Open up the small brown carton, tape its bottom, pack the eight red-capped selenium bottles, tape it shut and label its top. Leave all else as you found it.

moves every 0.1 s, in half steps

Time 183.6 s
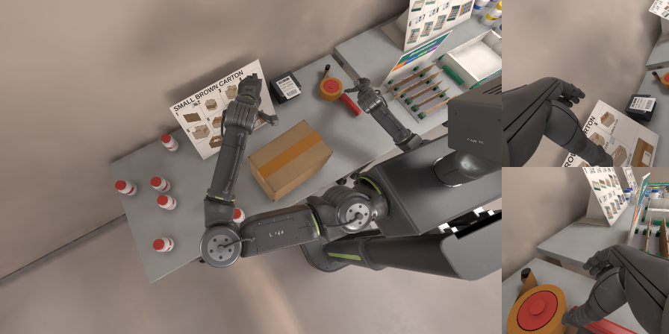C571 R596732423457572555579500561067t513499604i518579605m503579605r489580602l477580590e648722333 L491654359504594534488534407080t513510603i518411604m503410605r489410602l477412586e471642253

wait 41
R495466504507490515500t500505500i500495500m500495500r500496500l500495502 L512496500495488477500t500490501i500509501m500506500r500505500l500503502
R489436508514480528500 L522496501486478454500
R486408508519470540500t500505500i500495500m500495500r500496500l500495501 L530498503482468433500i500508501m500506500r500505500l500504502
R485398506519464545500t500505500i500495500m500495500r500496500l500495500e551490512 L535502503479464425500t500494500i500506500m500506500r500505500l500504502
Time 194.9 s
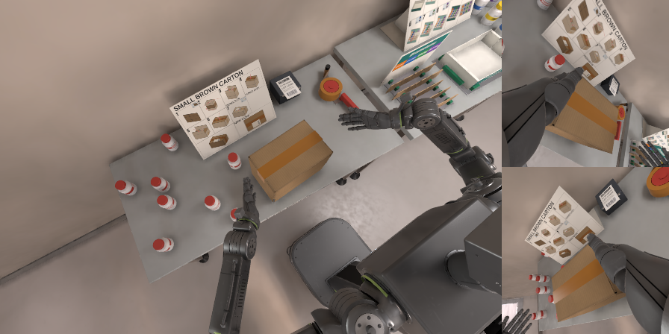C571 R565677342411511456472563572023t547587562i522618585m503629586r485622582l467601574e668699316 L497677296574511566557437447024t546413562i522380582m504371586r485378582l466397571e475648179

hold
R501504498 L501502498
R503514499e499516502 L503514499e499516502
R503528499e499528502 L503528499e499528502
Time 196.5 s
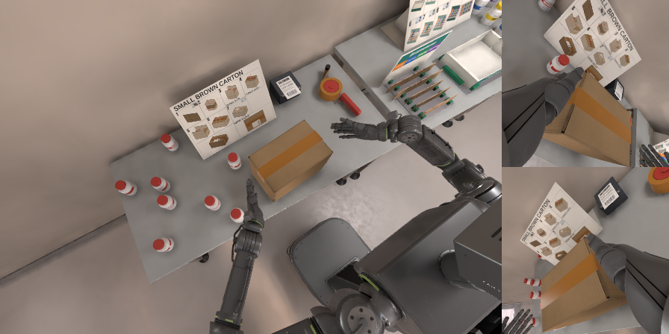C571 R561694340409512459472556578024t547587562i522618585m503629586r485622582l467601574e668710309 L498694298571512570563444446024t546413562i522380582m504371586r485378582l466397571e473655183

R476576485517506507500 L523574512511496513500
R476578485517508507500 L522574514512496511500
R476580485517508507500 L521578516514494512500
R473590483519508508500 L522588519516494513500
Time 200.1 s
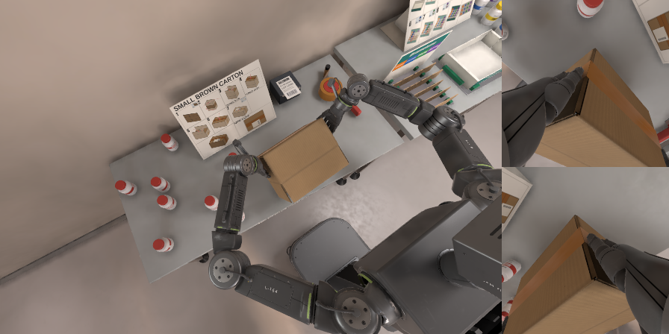C571 R544708360422529444527595512026t547587562i523621580m504630584r485621582l466604571e640682344 L502708332580530552522405521025t546413562i523379581m504370584r486378581l466397571e472670236

R478568524467502482500i499498502m501490510r501494507e433464518 L490570531471500473500m499507508
R481570519474502486500m501490511e439480508 L494572524478498477500i500503504
R485568510i499498502e451494503 L498572517488498484500m499508508
R494562506m500490510r500495505l500501499e469500499 L498566508496498491500m499509509
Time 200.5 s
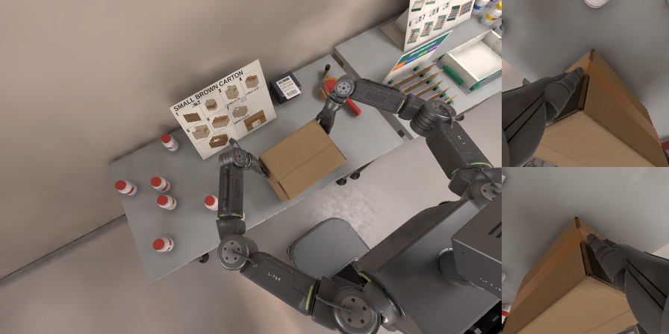C571 R542718363425529441536593500025t547587562i522620581m504629586r486621583l467603572e631677347 L500718335583529548514407533026t546413562i523379580m504370584r486378581l466397571e477674246

R516542509499502506500i500498502e503502499 L486544488505498498500i500503503
R536522513508504511500r500496504 L475522470513498505500
R543506505517504519500i500501500l499501498 L480506462524498511500m500509508r499502503
R541500493528502524500i500502499m501494506r500502498 L493502459531498519500i499500500r499499499
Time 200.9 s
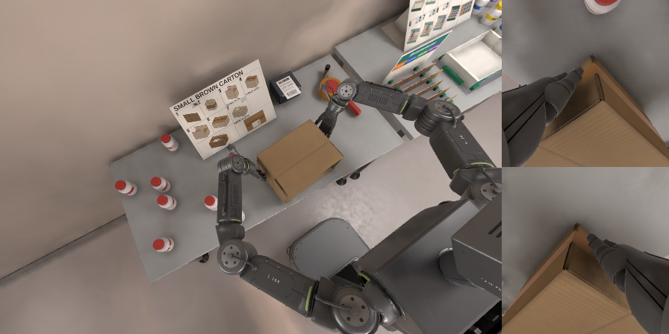C571 R546724365423528443531595504020t547587562i522620582m504620594r486617587l466604571e634677347 L497723332582528550516405528020t546413562i523382584m503379593r485380585l466397571e476677243

R533500481534500525500m500504496r499504495 L507500463538498523500i499498498m500497497r500498498
R527500476538500527500i500501499m500507494r499504495l500501499 L514500466538500526500m500493493r500498497
R523500474538500527500i500500499r500503497 L517500468538500526500m500493493
R523500471538500527500m500505494 L517502468538500526500
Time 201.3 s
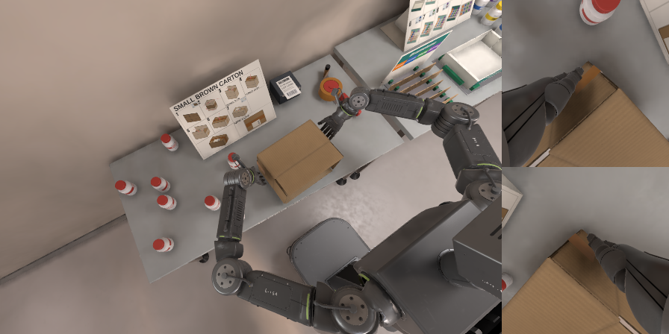C571 R550724362419528448518596523024t547587562i522620582m504626589r485622582l466604571e647678345 L499724327578528556528405509024t546413562i522380582m503373587r485379582l466397571e473678231

R523500471538500527500l500501498 L519500469538500526500
R523500471538500527500 L520500468540500527500
R523500471538500527500 L520500468540500527500
R523500470538500527500l500501499 L520500468538500526500
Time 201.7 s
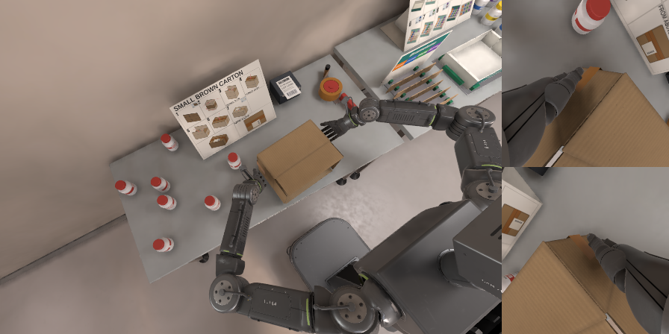C571 R553724358415527454506590542025t547587562i522620581m504628586r485622582l467603572e657678341 L501724323574527562542410489024t546413562i522380582m503372586r485378582l466397571e471678220

R523500471539500528500 L520502468538500526500
R523502471539500528500 L519504469538500526500
R520508472539500528500l500501498 L518508471540500527500
R518516471541500529500 L519514474542500527500
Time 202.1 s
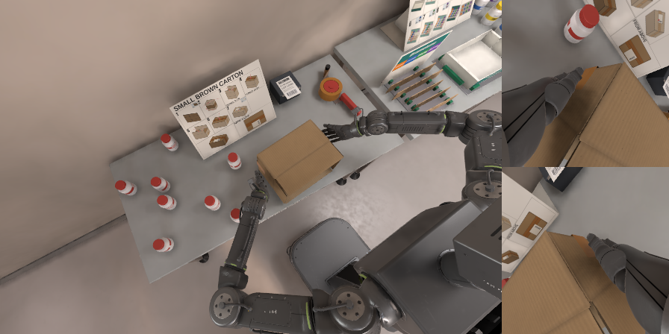C571 R556725354411524460494579561025t547587562i522621581m504628586r485622582l467604571e666678337 L503725319570523567554421471024t546413562i522380582m503372586r485378582l466397571e472680211

R515520472541500529500 L521520475544502528500
R515522469542498532500l499501499 L521522475543502530500
R515522469542498532500 L522524476543502530500
R516524470542498532500 L522524476543500530500
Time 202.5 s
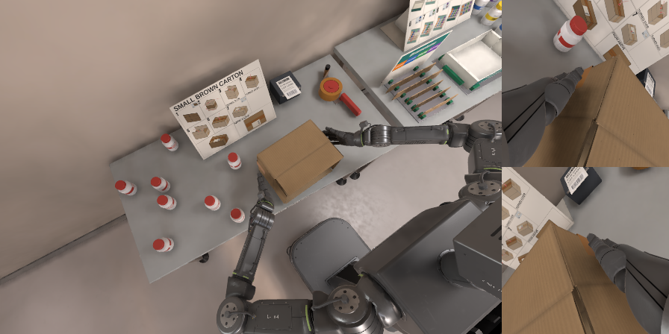C571 R558728351408518464482562577025t547587562i522621581m504628586r485622582l466604571e671683332 L506728316568518571564438454024t546413562i522380582m503372586r485378582l466397571e475686204

R515524472543500530500l500501499 L521524478545500529500
R516524475539500528500 L518524476542498527500
R514520483530502521500 L511520481531498519500
hold
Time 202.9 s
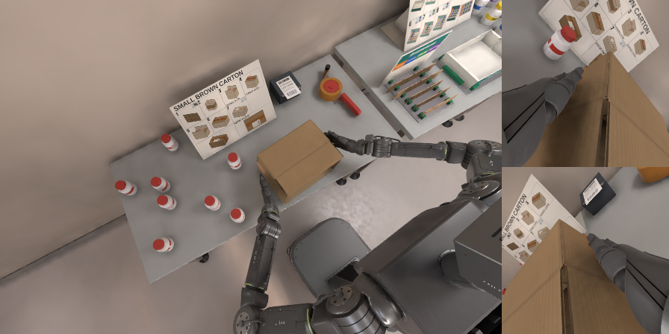C571 R559731347407512466474543587025t547587562i522621581m504628586r485622582l466605570e674695321 L509731313566512574571458444024t546413562i522380582m503372586r485378582l466397571e485699196

hold
hold
hold
hold
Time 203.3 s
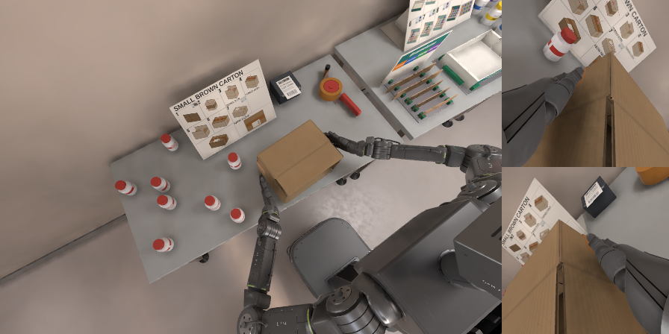C571 R560732347406512467474541588025t547587562i522621581m504628586r485622582l466605570e675697318 L508732312566512575572459443024t546413562i522380582m503372586r485378582l466397571e488701194

hold
hold
R501498498
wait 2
R494500494500502500500 L502500505500502500500
R486500492 L503502511
R478502486 L509502516
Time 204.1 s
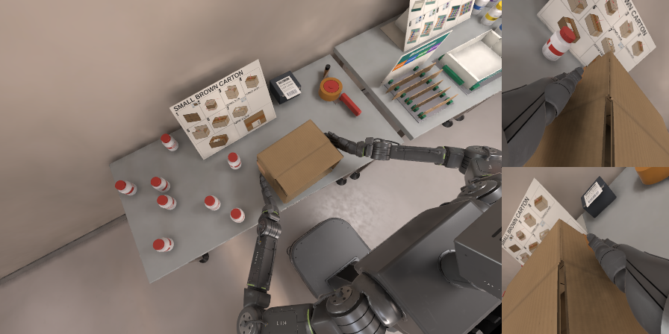C571 R559732347406512468475541588025t547587562i522621581m504628586r485622582l466605570e674698317 L509732313566511574571459443024t546413562i522380582m503372586r485378582l466397571e487701195

R475500484500502500500 L517500519
R474500481 L524500518
R474494481498500499500 L527494517498502499500
R479474489489500492500e486484529 L518474517488502493500
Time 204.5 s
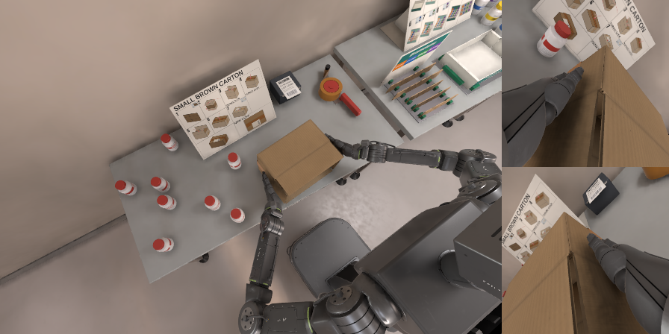C571 R555732344406512469476541588025t547587562i522621581m504630584r485622581l466605570e671702316 L512732316566512574571459443025t546413562i522379581m503370584r485378581l466397571e488703198

R483448498476500485500e492448561 L507448515476502485500m501501501
R486428504466500479500m500499502r500499501e492420582 L501430514467502477500i501501501m501503504
R487422507462498474500i501499502m500499502 L498422512462502473500
R487426507460498473500i501497504m500498503 L495428509461502472500i501503503m501504506e432402545
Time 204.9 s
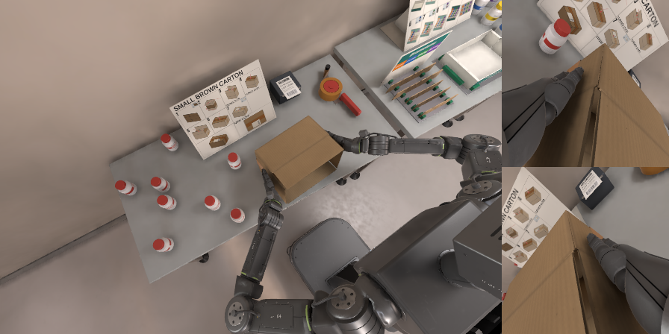C571 R553724345407516468481555582028t547587562i522623578m504633581r485625578l466605570e670694325 L511724319567516573567445450027t546413562i522378579m503368582r485377579l466397571e480694203

R485436506460496473500i501498503m500496505r500496504 L493436508461502472500i501503504e444408545
R484448505458496473500i501497504m500495506r500496505 L492448507461502472500r500502503e456422542
R482458504457494474500i501496504m500495506 L489456508461502472500i500503504m500503504
R479464505457494474500i501497504m500494507 L488464509459502471500i500504504r500503504
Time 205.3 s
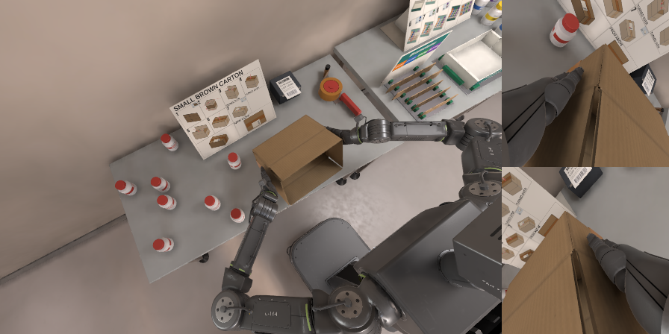C571 R550715347410523463492575566026t547587562i523621580m504631583r485623580l466605570e667684334 L509716320569522569557425467027t546413562i523378580m504368583r485377580l466397571e473682209

R477468504459494475500m500494507r500496505 L488468509459504471500m500504504
R477476505459496475500i500497504m500494507r500496505 L487478511460504469500m500504505
R476486507457496474500i500496505 L489486512462502470500
R475498509457496474500i500495505m500494507r500497504 L488498514463502468500m500505505
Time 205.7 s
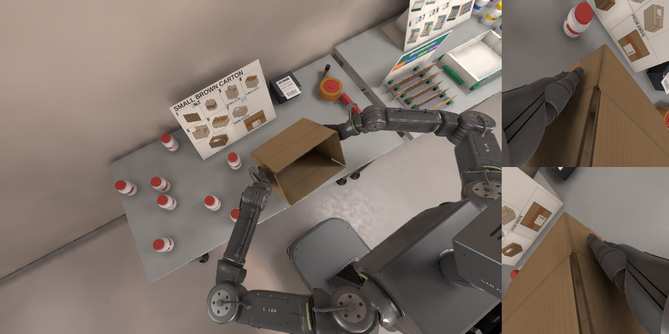C571 R548713349414527457503588548025t547587562i523620582m504630585r485622582l466605570e660682339 L506713321572527563546412485026t546413562i523379580m504369583r485377581l466397571e470677215

R473508508457496474500i500497502m500494507r500497503 L487506516463502468500i500504504m500504505
R473514508457496474500i500495504r500497503 L487514516463502468500
R471520507457498474500i500498501m500495506r500497503 L487518516463500468500i500504505m500506506
R471524507456498476500i500498502m500496505e425504516 L487524516463500468500m500505506
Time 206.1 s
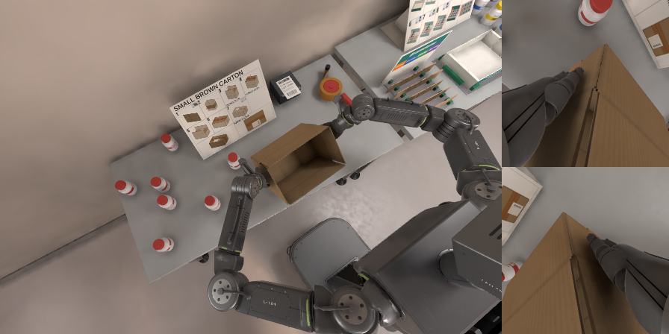C571 R545715351418530450517594528024t547587562i522619582m504629586r485621583l466605570e650682342 L503716323576530558533406505026t546413562i523379580m504369583r485377580l466397571e471676222

R471528507456498476500i500498502m499495505e423498515 L487528516463500468500m500506506r499503503
R470532509458498477500e421490516 L487532516463500468500m500507507
R473538508458498477500r500498501e417488514 L489536517464500469500r499504504
R477540505465500481500m500496504r500498501e428488511 L492538514470500472500i500505506m500508508r500505505e518506562
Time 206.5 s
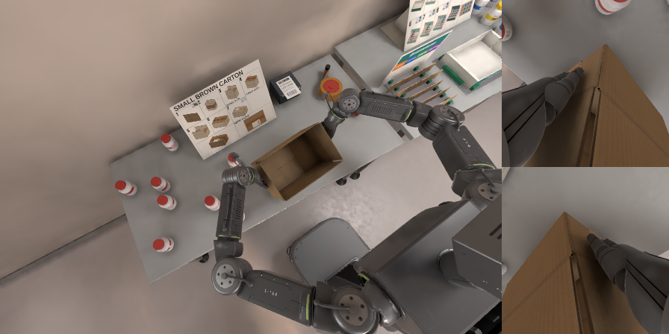C571 R541721353423529443530595508024t547587562i522619582m503629586r485621583l466605570e639681345 L499721325580530551519405526026t546413562i523379581m504370583r485378581l466397571e473678231

R483540502472500485500m500495505r500498500e442490507 L499538511477500476500e514502553
R489536499m500494505r500499499e460496503 L505538507e512504536
R497532496r500499499e482500499 L507534499496498491500i500504504m500508508r500505505
R521518503502502508500i500497504r500498500e521500500 L493518480507498499500i499504504r499504504
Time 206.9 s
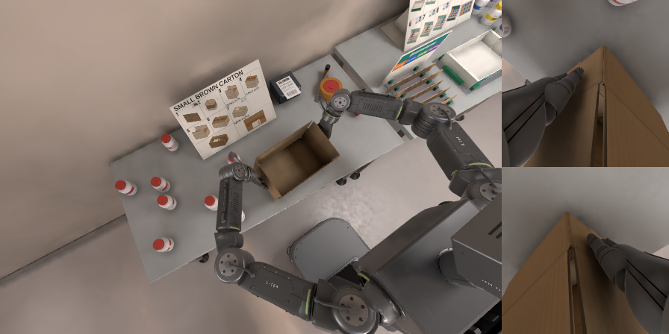C571 R540727354425529440536593500025t547587562i523620581m503629584r485621581l466605570e632679346 L499727325582529548513407534024t546413562i523380582m503371585r485380583l466397571e474678237

R545498509512502516500i500497504e557494499 L478498461518498505500
R558456511520502522500m501492508r500498502 L470454450526498510500m501507508
R561410508522500526500i500501499m501496504r500501501 L473410444532500513500i500499498m500503503r500499499
R559378505524500527500i500503497m500502498 L477378446534500514500i500497496m500496497r501497497
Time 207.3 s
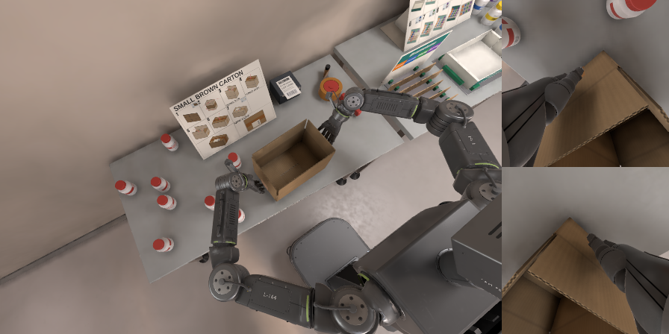C571 R547722356422527443528596508020t547587562i523618584m504622592r485620582l466605570e643677346 L495722320581527552517404524019t546413562i522383585m504378593r484382585l466397571e471676227

R555362500523500529500m500505496r500500501 L480362448535500515500m500493493
R553356499525498530500r500501500 L484356450535502515500i500498498r500497498
R552354501525498530500m500503498 L483354452535502515500
R552354501525498530500m500502498 L483354452535502515500
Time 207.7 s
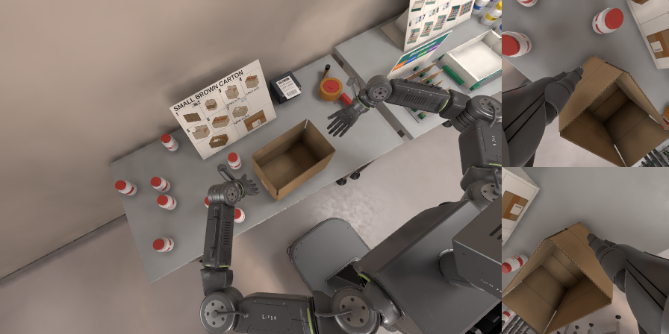C571 R556698356418523447512597522024t547587562i523621581m504628587r485622582l466605570e657669344 L491698312579523557526403504024t546413562i522380581m504372586r485378582l466397571e468668213

R552354501523498529500e571448479 L483354452535502515500r500500499
R551354498524498527500e564446478 L484354450535502515500
R548360499524498527500 L486360454534502514500
R536398497 L490398465525502509500r500501500
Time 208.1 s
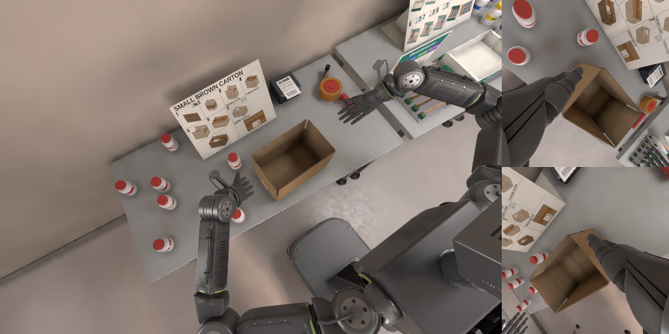C571 R562679356416519449501594533025t547587562i523621581m504629586r485622582l466605570e668661341 L489679306577519560532406489024t546413562i522380581m504371586r485380584l466397571e468661201

R522440498511498513500 L495438479r500501500
R510474499 Lr500501500
Lr500496495
hold
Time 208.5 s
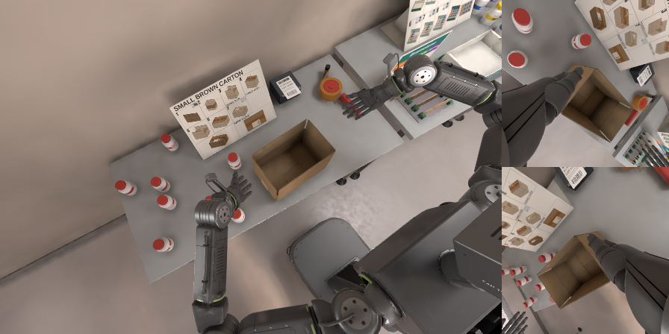C571 R565671356416517449495592538025t547587562i523621581m504629586r485622582l466605570e671659339 L488672304577517561534408483024t546413562i522380581m504371586r485382587l466397571e469659198

hold
Lr500497496
hold
Lt503502501i500501502r500500499
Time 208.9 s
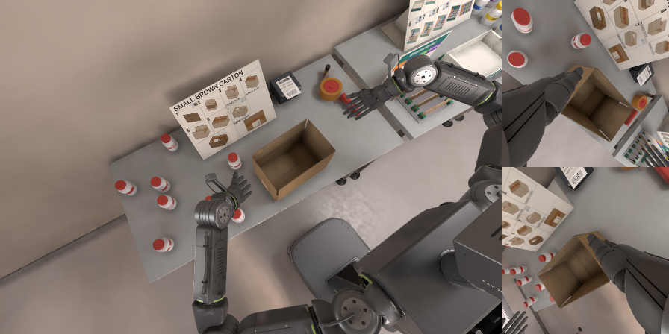C571 R565671356416517449495592538025t547587562i523621581m504629586r485622582l466605570e671659339 L488671303577517561534408482024t546413563i522380581m504371586r486381585l466397571e469659198

Lt516515509i499507508m500505505
L501500498t518539525i497515514m500517513r501505504l502503503
Lt501563537i496527519m499525515r503517511l504506507
Lt465577535i497521514m499526513r503523513l508511511
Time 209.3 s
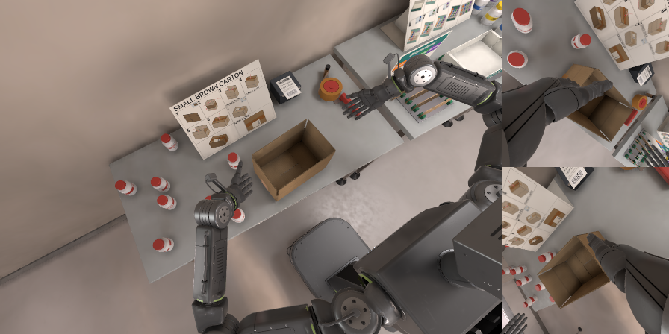C571 R565671356416517449495592538025t547587562i523621581m504629586r485622582l466605570e671659339 L488672304577517561534408482050t561458593i519400599m503392600r488393596l469400576e469659198

Lt453562519m500519507r502519509l508512511
Li499508504m500513504l505508507
Lt480514499m500509502r501506502
Lt491508498i500503501l501502502
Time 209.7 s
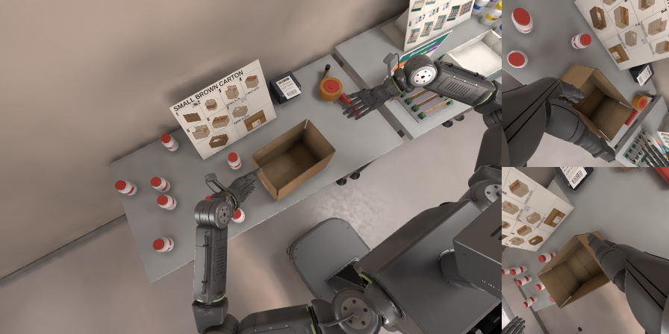C571 R565671356416517449495592538025t547587562i523621581m504629586r485622582l466605570e671659339 L488672303577517561534408482080t518506605i518410604m503408605r489408602l475411585e469659198

Rt502498501i500498501 Lm500502500
Rt515485509i498492508m500495505r500499501
Rt518461525i497483516m500483513r502491508l502497503
Rt501437537i496475519m500475515r503485512l505492509
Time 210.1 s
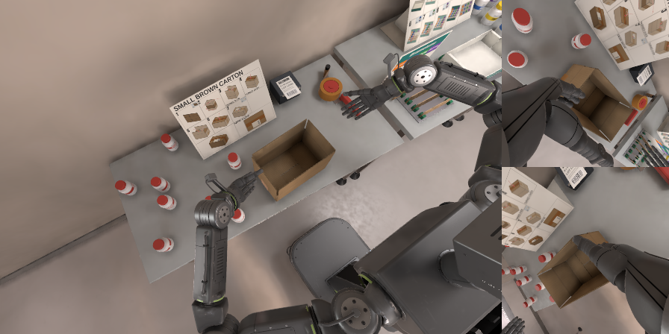C571 R565671356416517449495592538036t564565577i520610592m504618595r486617587l467603572e671659339 L488672303577517561534408482080t513511603i518411604m503410605r490410602l476412586e469659198

Rt465423535i497476515m499474513r504478514l507490511
Rt453438520m499481507r503483510l508488511
Rt460463505m500487504r501488506l505492507
Rt481484498m500491502r500491504l502496503
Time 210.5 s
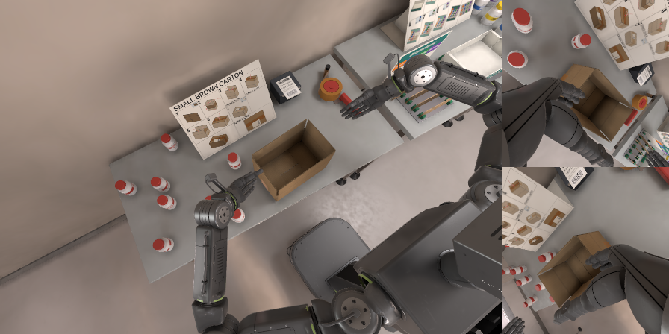C571 R565671356416517449495592538081t518495605i518590604m503593605r489596600l475590584e671659339 L488672303577517561534408482080t513511603i518411604m503410605r490410602l476412586e469659198

Rt491492498r500493503l501497502
Rm500498500
Rl501500500 L501498498
R501490498e497492501 L501490498e499490502
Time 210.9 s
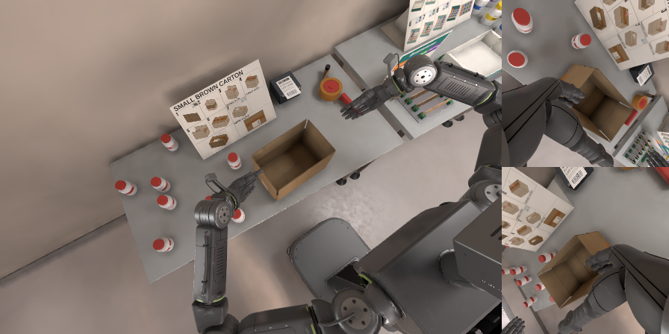C571 R565671356416517449495592538081t513490603i518590604m503590605r489591602l476586587e671659339 L488672303577517561534408482080t513511603i518411604m503410605r490410602l476412586e469659198

R501474498e497476501 L501474498e499474502
R501456498e497458501 L501456498e499456502
R501444498e497446501 L502444496e499446502
R502446496e497446501 L502446496e499448502
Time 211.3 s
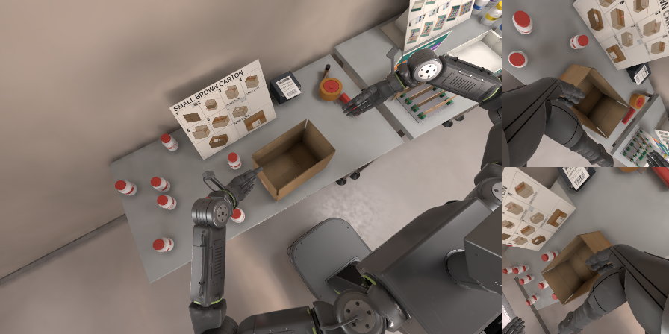C571 R565665356416517449495592538081t513489603i518590604m503590605r489590602l477587586e671654339 L488665303577517561534408482080t513511603i518411604m503410605r490410602l476412586e469654198

R501460498e497460501 L502460496e499464502
Le499480506
hold
hold
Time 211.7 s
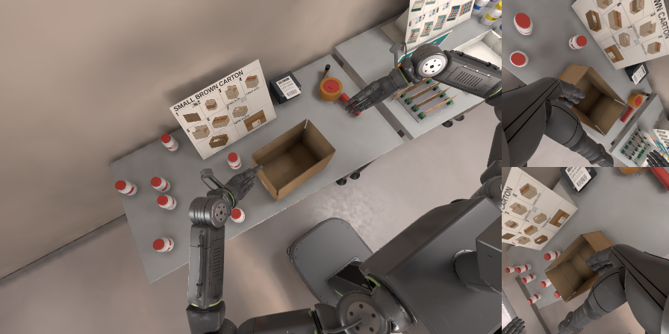C571 R565662356416517449495592538081t513489603i518590604m503590605r489590602l477587586e671649339 L488662303577517561534408482080t513511603i518411604m503410605r490410602l476412586e469649198

hold
hold
hold
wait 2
B502503500
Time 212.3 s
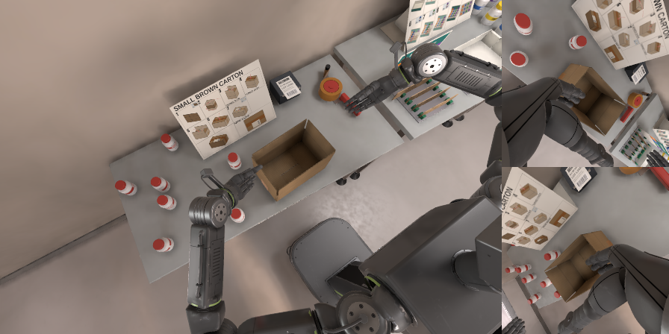C571 R565662356416517449495592538081t513489603i518590604m503590605r489590602l477587586e671649339 L488662303577517561534408482080t513511603i518411604m503410605r490410602l476412586e469649198

B507511500
B514522499
L492502498 B521533499
B528542499
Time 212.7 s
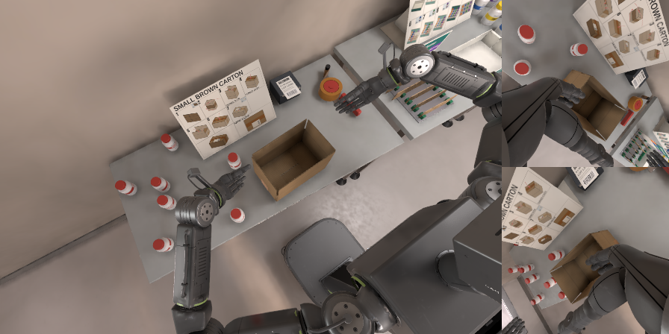C571 R557662356415516449495592538081t513489603i518590604m503590605r489590602l477587586e661649339 L480661304578517561534408482080t513511603i518411604m503410605r490410602l476412586e459649198

B533549499
B536553498
B537555498
R506498497 B536555498
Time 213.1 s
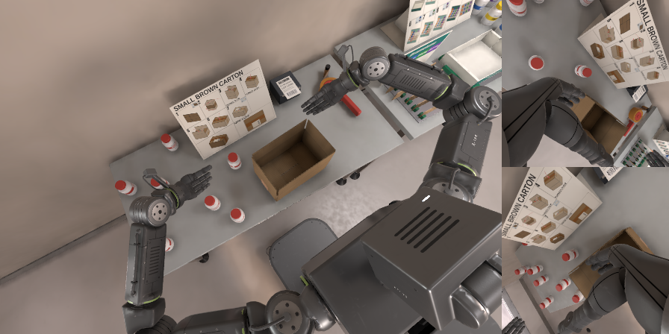C571 R530662356415517450496592538081t513489603i518590604m503590605r489590602l477587586e637649338 L454662304578517560534407482080t513511603i518411604m503410605r490410602l476412586e434649199

B534553499
B531548499
B527541499
B521532499
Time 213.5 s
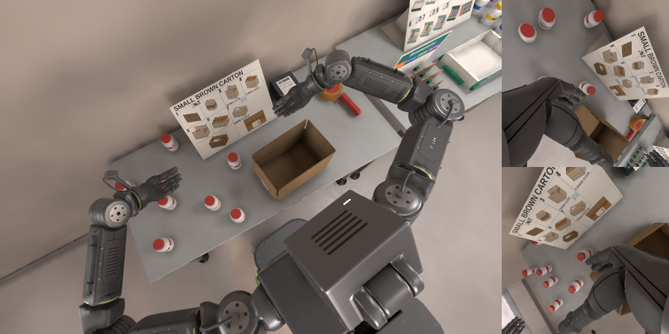C571 R504662355415517450496592538081t513489603i518590604m503590605r489590602l477587586e614649337 L427662303578516560533407482080t513511603i518411604m503410605r490410602l476412586e410649198

B514521499
B506509500
hold
hold
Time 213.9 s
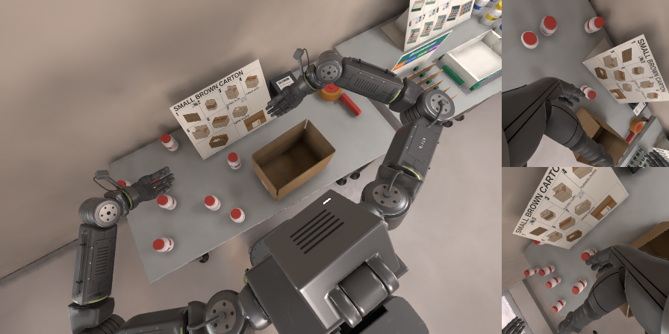C571 R501661355415517450496592538081t513489603i518590604m503590605r489590602l477587586e608649337 L424661304578517560534408482080t513511603i518411604m503410605r490410602l476412586e403649198

hold
hold
hold
hold
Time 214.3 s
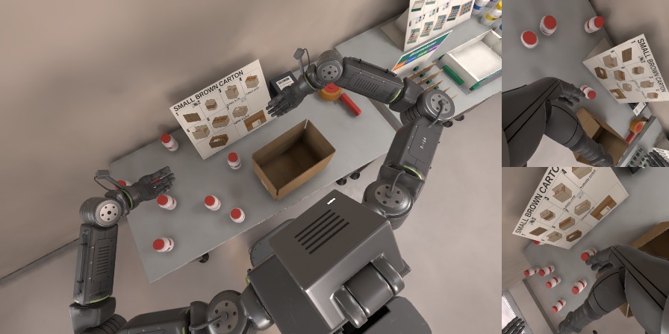C571 R501662356415517450496592538081t513489603i518590604m503590605r489590602l477587586e607649338 L424662304578517560533407482080t513511603i518411604m503410605r490410602l476412586e403649199

hold
hold
hold
hold
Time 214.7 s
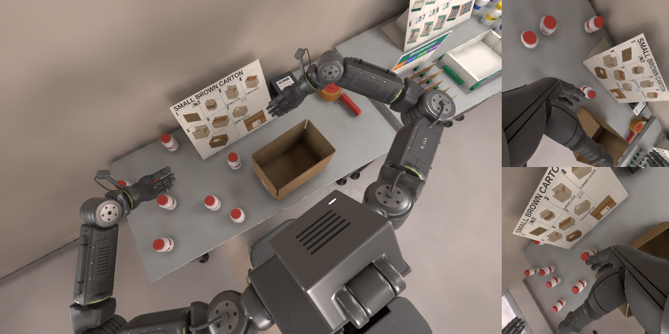C571 R501662356415517450495592538081t513489603i518590604m503590605r489590602l477587586e607649337 L424661304578517560534408482080t513511603i518411604m503410605r490410602l476412586e403649199

hold
hold
hold
hold
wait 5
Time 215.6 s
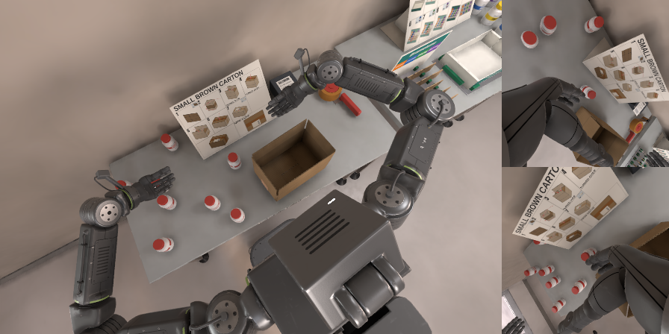C571 R501662356415517450496592538081t513489603i518590604m503590605r489590602l477587586e607649337 L424662304578517560534408482080t513511603i518411604m503410605r490410602l476412586e403649199

hold
R478500479518480501500t500507501i500493501m500497500r500497500l500497502 L487500502508510518500t499497501i500507501m500503500r500503500l500502501
R452502458536460501500t500510501i500491501m500491500r500491500l500496502 L473500508515520535500t499492501i500509501m500509500r500508500l501506503
R431504439549444502500i500492501m500488500r500488500l500496502 L459502512520530552500t500489501i500508501m500512500r500511500l501509504
R421508432555438503500t500506500i500494500m500490500r500495500l500497502 L453504515520534559500t500494500i500506500m500510500r500509500
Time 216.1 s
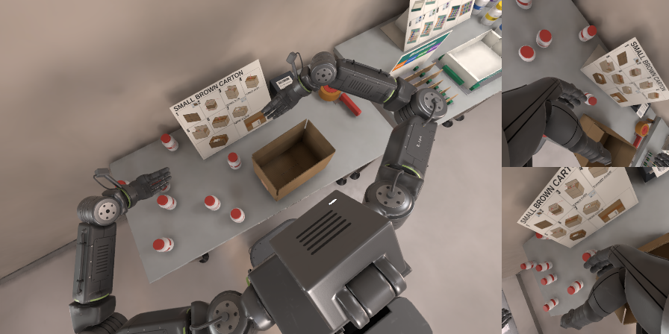C571 R496662351423524440489587549071t513498604i518581605m503582605r489582602l477583589e602651340 L421662305580524555544414474072t513503605i518419605m503418605r490418602l477417588e403649200

R418512428557434504500t500504500i500496500m500495500r500495500l500499501 L450508516520534563500t500495500m500505500r500504500l500504502
R419516424560434503500t500506501i500497501m501500500l500496502 L451510514517534564500t500495501i500504501m500501500r500502500
R419518424560434503500t500501500i500499500m500499500 L453512515516532566500t500485501i500508501m500503500
R420522422560434503500 L451516514514532567500t500499500i500501500m500501500
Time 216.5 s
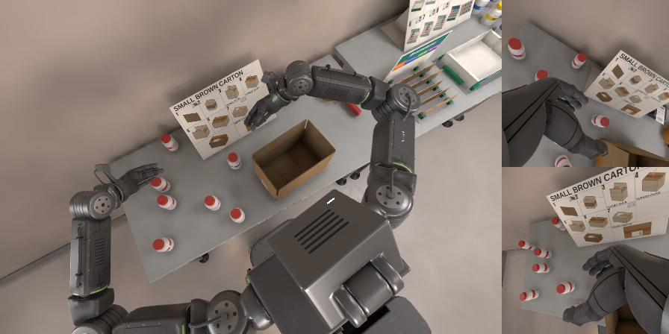C571 R485665341443541428471571564062t513503605i518577606m504578605r489578602l477580590e588652346 L414664307579542545560432458062t513498605i518424606m503423605r490422602l477421590e402650204

R419528424559434505500e391498520 L450520516511532568500i500498499
R420532422559434505500e391482516 L447526517507532567500m500499500
R420536422559434505500e396474511 L449530518505532566500
R421540420560434503500e388476505 L448536520500532566500
